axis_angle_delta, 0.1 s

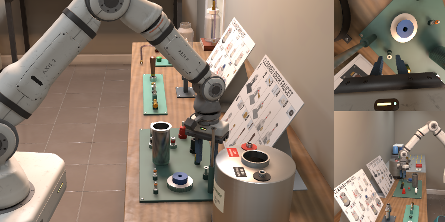R 545 272 871, 1 0 -100, -91 42 -1, 32. Camera 546 -947 1556, -8 91 -40, 100 10 1

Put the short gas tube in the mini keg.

position: 0.1 0.2 -1.4
